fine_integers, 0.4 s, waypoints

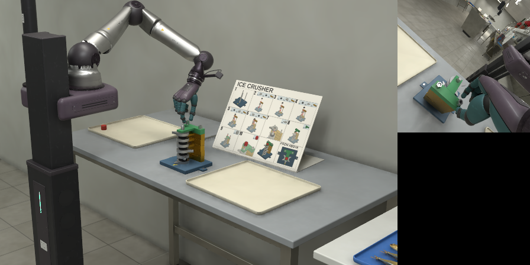R 375 -211 169, 0 1 -100, -99 -10 0, 12, tips 15 27 124, 15 66 125, 7 43 70, -10 41 63, -22 40 56. Base. Camera -1142 -1862 813, 66 69 -30, 72 -69 0
37475,-21136,16927,-23247,21008,52,1221,1531,2713,12428,1522,6611,12524,675,4258,7044,-991,4060,6311,-2192,3959,5596,0,0,0

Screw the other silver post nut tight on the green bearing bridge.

37411,-21019,17007,-30542,7256,81,1258,1510,2724,12430,1507,6589,12517,575,4359,7344,-990,4088,6550,-2168,3966,5903,3,-5,-2
